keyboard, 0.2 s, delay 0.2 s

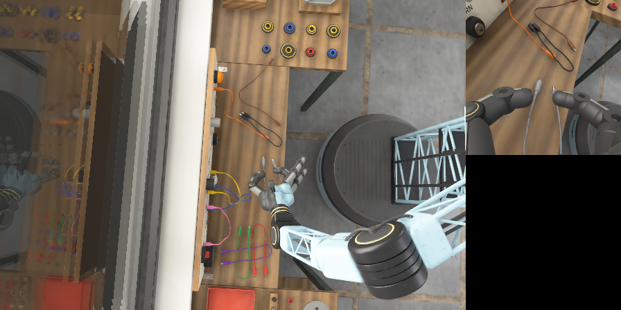R 137 1387 65, -12 66 74, 97 -10 24, 25, tips 0 -26 158, 30 125 157, 0 22 160, -30 125 157. Base. Camera 1467, 1 100 9, 100 -1 0

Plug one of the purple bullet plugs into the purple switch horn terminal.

> d1 r15 s27 k1 q8 x1
